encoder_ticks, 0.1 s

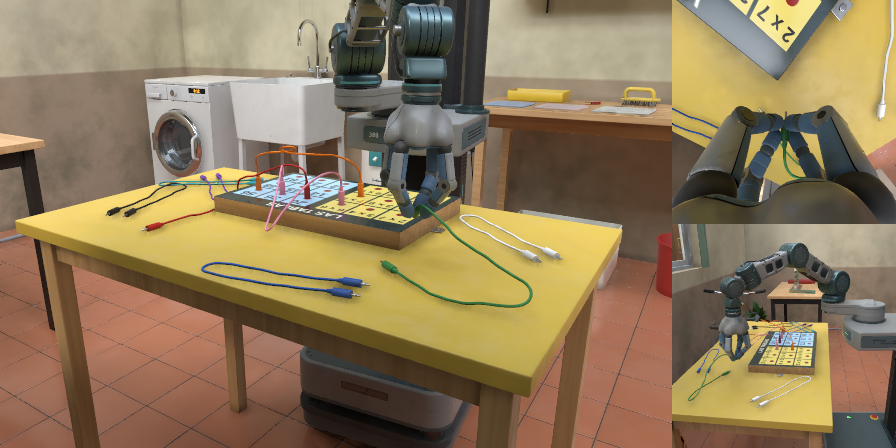R joints 14 -50 53 64 3 62 -43, 635 256 96, 3 -1 -100, 23 97 0, 16, tips 0 -14 156, 13 0 154, 0 21 157, -17 0 157. Torso joints 574. Base. Camera 1471 548 349, -85 -44 -31, -46 89 -1
2203,1474,2651,2773,2087,2756,1557,16,0,-14,156,13,0,154,0,21,157,-17,0,157,574,0,0,2048

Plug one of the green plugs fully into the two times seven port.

2253,1356,2520,2906,2202,2730,1673,7,0,-12,154,10,0,152,0,10,152,-8,0,152,574,0,0,2048
